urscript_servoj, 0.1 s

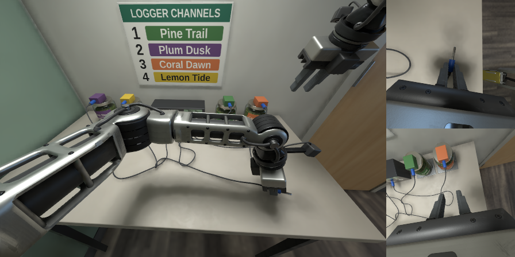R joints 113 55 -85 97 -90 94 40, 505 -282 1094, 40 0 -92, 2 -100 0, 28. L joints 81 -10 -90 83 -94 68 -12, 323 -214 861, -9 -37 -92, -97 25 -1, 13. Torso joints 346. Base. Camera 125 5 1230, 78 5 -63, 6 -100 0
servoj([1.9742, 0.9676, -1.4910, 1.6851, -1.5665, 1.6390, 0.7004]) # right
rq_move(191) # right
servoj([1.4179, -0.1698, -1.5726, 1.4538, -1.6486, 1.1913, -0.2115]) # left
rq_move(226) # left
set_torso([0.346])
set_base([0.000, 0.000, 0.0000])

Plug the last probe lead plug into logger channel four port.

servoj([1.4667, -0.1032, -1.5426, 1.5197, -1.6585, 1.2129, -0.0634]) # left
rq_move(255) # left
set_base([0.000, 0.000, -0.0001])
